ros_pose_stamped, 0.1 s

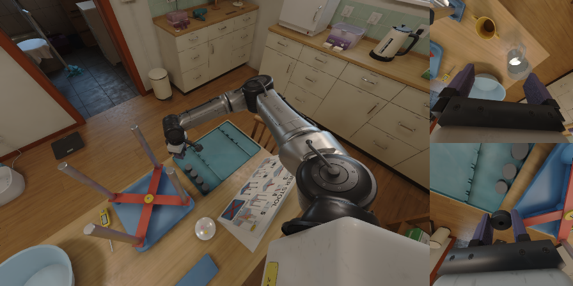R 483 -378 171, 0 0 -100, -18 98 0, 36. L 360 330 310, 0 0 -100, 0 100 0, 94. Base. Camera 188 -67 808, 22 -54 -81, -92 -38 0
right_pose: {position: {x: 0.4829, y: -0.3783, z: 0.1708}, orientation: {x: -0.091, y: 0.996, z: 0.000, w: 0.000}}
right_gripper: {position: 0.0360}
left_pose: {position: {x: 0.3601, y: 0.3299, z: 0.3098}, orientation: {x: 0.000, y: -1.000, z: 0.000, w: 0.000}}
left_gripper: {position: 0.0940}
base: {forward: 0.0000, left: 0.0000, turn_left: 0.000}

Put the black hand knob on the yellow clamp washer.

right_pose: {position: {x: 0.4719, y: -0.3686, z: 0.1709}, orientation: {x: -0.172, y: 0.985, z: 0.000, w: 0.000}}
right_gripper: {position: 0.0269}
left_pose: {position: {x: 0.3602, y: 0.3295, z: 0.3098}, orientation: {x: 0.000, y: -1.000, z: 0.000, w: 0.000}}
base: {forward: 0.0000, left: 0.0002, turn_left: 0.000}
